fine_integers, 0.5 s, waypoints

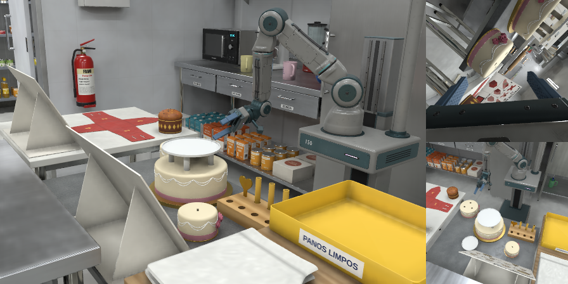R 431 -301 110, 95 -1 -30, 23 68 70, 110. Base. Camera 1428 991 557, -57 -77 -29, -81 59 2
43117,-30143,10971,7783,17525,5542,11000,0,0,0

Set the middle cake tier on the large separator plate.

47618,-30172,4667,11846,12646,10558,11000,-6,-1,3
